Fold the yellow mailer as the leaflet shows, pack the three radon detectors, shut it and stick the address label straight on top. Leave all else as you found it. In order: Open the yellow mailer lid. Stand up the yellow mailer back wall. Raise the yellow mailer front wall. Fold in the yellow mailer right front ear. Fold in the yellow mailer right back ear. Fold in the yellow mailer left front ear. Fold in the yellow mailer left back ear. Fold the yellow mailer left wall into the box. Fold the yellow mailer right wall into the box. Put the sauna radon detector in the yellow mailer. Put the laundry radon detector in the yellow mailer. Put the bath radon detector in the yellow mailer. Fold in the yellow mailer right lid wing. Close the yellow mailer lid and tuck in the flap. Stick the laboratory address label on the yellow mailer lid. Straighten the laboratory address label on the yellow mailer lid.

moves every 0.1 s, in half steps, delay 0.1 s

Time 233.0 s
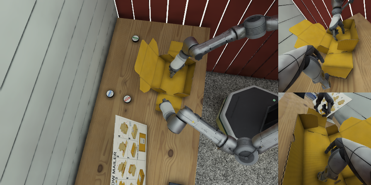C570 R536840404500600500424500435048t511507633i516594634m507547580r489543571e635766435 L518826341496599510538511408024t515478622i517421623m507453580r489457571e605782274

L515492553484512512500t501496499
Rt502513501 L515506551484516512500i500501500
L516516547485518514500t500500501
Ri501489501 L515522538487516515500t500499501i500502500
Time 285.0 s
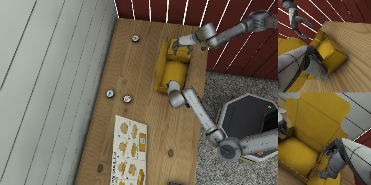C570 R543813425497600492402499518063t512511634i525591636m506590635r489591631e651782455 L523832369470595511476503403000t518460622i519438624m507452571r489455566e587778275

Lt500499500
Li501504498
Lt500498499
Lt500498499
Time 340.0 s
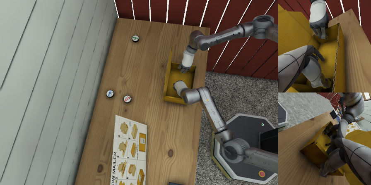C570 R544834408468595507479500402005t516531623i521551617m506553569r489547560e647769436 L540841371499600500539500408044t512490633i516407634m507453580r489456571e595786275

R499526491t503525491i500498499m501497500
R499526489t503525491
R499528489t503525491 Lt499505500
R501530492t503526491 Li501504501
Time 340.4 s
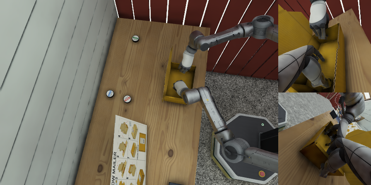C570 R544834408468595507478500402006t516529623i521551617m507552569r489547560e646769436 L540840372499600500539500408044t512491633i516408634m507453580r489456571e595786275

R501532492t503526491 Li501503501
R501534490t503526492
R500534487t503525492 Lt499505500
R500528487t503525492 Li502502500
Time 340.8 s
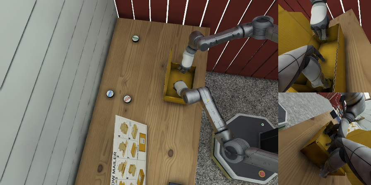C570 R544836408468595506478499402005t516530622i521551617m507552569r489547560e646770435 L540840372499600501539501408044t512491633i516409635m507453580r489456571e595786274

Rt503525492 Li502501500
Rt503525493
Rt503525493m500497500 Li502501500
Rt503526493 Lt499506501
R500528487t503526493 Li502501501
Rt503526493 Li501500501
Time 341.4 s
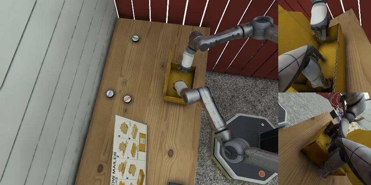C570 R544836408468595506478499402006t516529622i521550617m507552569r489547559e646770435 L540840372499600500539500408044t512490633i517408635m507453580r489456571e595786275

R500524487t502522494i499502501
R501514490495498496500t502519496i499505503 Lt499507500
R501504492497498497500t502517497i499506504 Li501499500
R502494494t502515497i499505503
R501486496498500499500t502514497i499504502m500498499 Lt499507499i501498500
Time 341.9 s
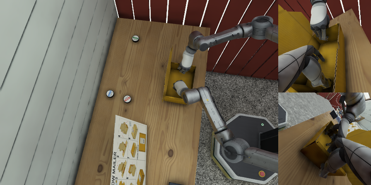C570 R544835408469595506479499402008t516529623i520556620m507551570r489547560e646769436 L540840372499600500539500408044t512491633i517408635m507453580r489456571e595786275

R500480500496500499500t502513496
R501476504489500501500t502513496i500501500m500499498 Lt499507500i501497501
R503482509477500505500t501512496
R505494510473500506500t501509498m500499498 Li500497501
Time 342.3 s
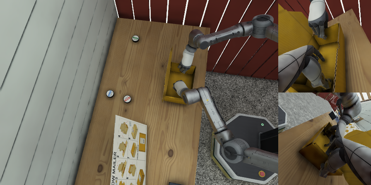C570 R544831409469595502479495402007t517533623i519561622m507550569r489547560e647769437 L540840372499600501539501408044t512491633i517408635m507453580r489456571e596787274

Rt500506498m500499499 Lt499508500i500496500
Rt500506498i500496498
R501502498t500505499r500499501 Li500495500
Rt500505499i501495498m500500501 Li500495500
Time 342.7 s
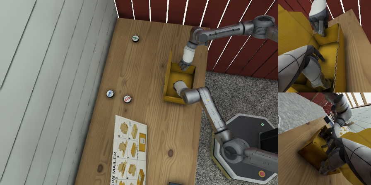C570 R545831410466594492479484403004t517535623i519562623m507549568r489547560e648770436 L540840372499600501539501408044t512491633i517408635m507453580r489456571e595786274

Rt500505499
Rt499505499 Lt499509501i500494500
Rt499505499 L501530490
Rt499505499
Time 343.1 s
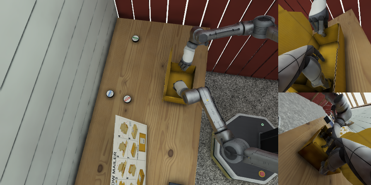C570 R545831410466594492479484403003t517536623i519562623m507549569r489546561e648770436 L540840372500600500539500408044t512491633i516407635m507453580r489456571e595786275

R500504500t499508497i501491495m500499502r500500501 Li500494500
R499508502504500499500t500514494i503484490r500500502
R499510504507500498500t500519492i504479486m500500501r500500501 Lt499510499
Rt500519493i504481487m500500499r500500499
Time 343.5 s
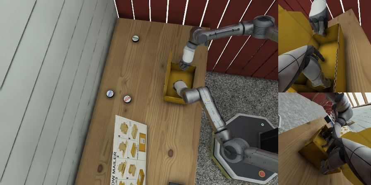C570 R544831410467594495479488403000t518538622i521559621m507549569r489546562e648769436 L540840372500600500539500408044t512490633i516406635m507453580r489456571e595786275

Rt500519493i503481487m500500499 Lt498511499
Rt500519493
Rt500519493m500500499r500501499 Li499495500
Rt500518493 Lt498511499
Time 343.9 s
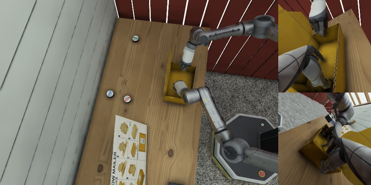C570 R544831410467594496479488403000t518538622i520559621m507549568r489547560e648769436 L540840372499600500539501408045t512491633i516407635m507453580r489456571e595786275

Rt500518493 Lt498512499
Rt499518494
Rt499518494
Rt499518494
Rt499518494
Rt499518494 Lt498510500
Rt499518494
Rt499518494i504480486 Lt499509499i500494499
Rt498518494
R499510502t498517494i503482488e496496501 Lt499509499
R499514502496498501500t498516494 Lt499508499
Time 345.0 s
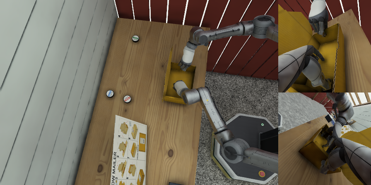C570 R544831410467594496479488403000t518538622i520559621m507549568r489547560e647769437 L540841371499600500539501408046t512491632i516406634m507453580r489456571e595786274

R499520502491498501500t498516495i503483489 Lt499507500
R499526502489500501500t498515495i503482488 Lt499506500i499496501
R501530503492500499500t502520493i502486493 L500530494t499507500
R501534503498498499500t502520492 Lt499508500
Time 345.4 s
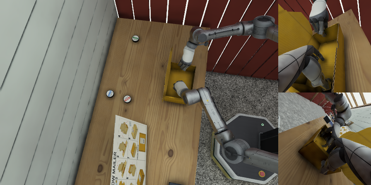C570 R544832410466593491479483404000t518537622i520558621m507550567r489547560e647770436 L540841371499600501539502408046t512491631i516405634m507453580r489456571e596787274

R501536503503498499500t502520492 L500532494
R500540500503500497500t502520492i503487493 Lt499508500
R500542500503500497500t502520493 Li500497501
R502542501t502520493 Lt499509500
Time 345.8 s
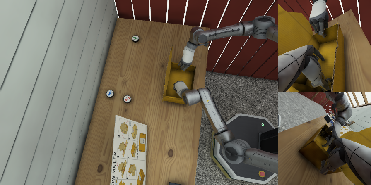C570 R544832410466594494478486403001t518537621i520558621m507550566r489547560e647769436 L541841371499600502538502408046t512491631i516405635m507453580r489456571e596787274

R501542503499498497500t502520493 Li500498500
Rt502520493 Li500498500
Rt502520493 Lt499508500
Rt502520493 Lt499509500i500499500
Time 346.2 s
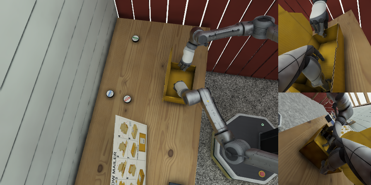C570 R544832410466594495479487403001t518537621i520558621m507550566r489547560e647769436 L541841371499600502539502408047t512492631i516405635m507453580r489456571e596787274

Rt502520493
Rt502519494i502488494 Li500499500
R501542503t501515495i501491496
R501544503t501513496i501493497 Lt498509499i501500500
R501546503t501512497i501495498 Lt499510499
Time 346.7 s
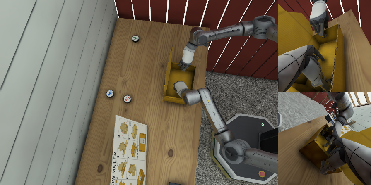C570 R544832410466594495479487403001t518537621i520558621m507550566r489547560e647770436 L541841371499600502539502408048t512493631i516405634m507453580r489456571e596787274

R501548503t501511498i501496499 L497532495
Rt501510498i501497499 Lt499510500i501501501
R503546505t501510498 L497532495i501501501
Rt501509498i500498500 Lt499507500i501501501
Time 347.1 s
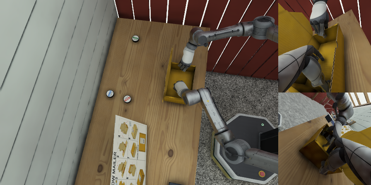C570 R544833410466594495479487403002t517536622i520558621m507550566r489547560e647770436 L541841371499600502539502408051t511496630i516405634m507453580r489456571e596787274

Rt501509498 Lt499509500i501501501
Rt501509498 Lt499507500
Rt501509498 Lt499509500
Rt501509498i500498499 L498534493t499506499i501502500
Rt501509498 Lt499509499
Rt501509498 Lt499506499
R503540505t501509498 Lt498509500i501502501
R503534505t500507498m500499502 Lt499506500
R503530505499500497500t500503499i500499500m500500501 Lt498509500i501502501
R503524505t500499500i500500499 Lt499505499i501502501
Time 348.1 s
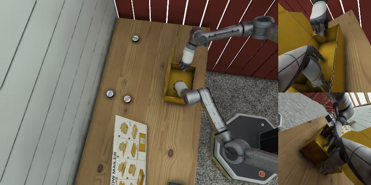C570 R544833410466594495479487403002t517536622i520558621m507550566r489547560e647770436 L541841372499600502539503408053t511498630i516406634m507453580r489456571e596787274

R501518504i500501500 Lt499508499
R501512504 Lt499504499
R501506504500500500500
R501500504t500499500i500502500m500499502r500499501 Lt500502500
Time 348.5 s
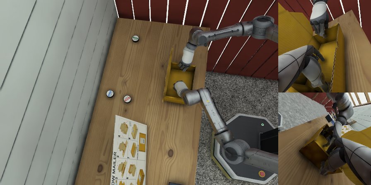C570 R544833410467594495479488403004t517535622i520560622m507551566r489547560e647769436 L540841372498600503539503408055t510501629i516407634m507453580r489456571e596788273

R501486503503500499500t499495500i499506500
R500472500507500498500t500499500i499505501m500497504r500498504
R499458497511500497500t500497500i499507501m500498504 L501530490
R499454497513500498500i500504501m500498507r500499505
